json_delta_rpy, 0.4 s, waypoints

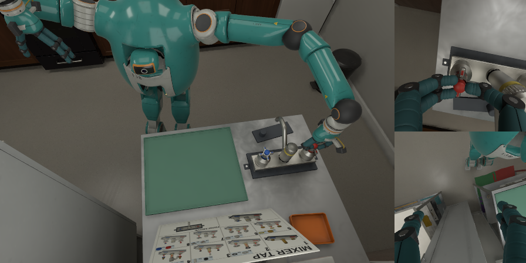R 288 -247 389, 0 0 -100, 0 100 0, 126, tips 0 -75 146, 12 74 147, -12 74 147. L 370 684 119, -2 5 -100, 39 -92 -5, 10, tips 0 15 129, 12 -12 130, -12 -13 130. Base. Camera 795 306 877, -50 -7 -86, -13 99 -1

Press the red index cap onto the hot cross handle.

{"right": {"position": {"x": 0.3, "y": 0.4, "z": -0.1}}, "left": {"position": {"x": -0.1, "y": 0.1, "z": 13.0}, "rotation": {"roll": -0.1, "pitch": 0.1, "yaw": 0.0}, "grip": 0.15, "thumb": {"thumb_x": 0.0, "thumb_y": 5.0, "thumb_z": -0.2}, "index": {"index_x": 0.0, "index_y": -5.4, "index_z": 0.1}, "middle": {"middle_x": 0.0, "middle_y": -5.2, "middle_z": 0.1}}, "base": {"forward": 0.1, "left": 0.0, "turn_left": 0.0}}
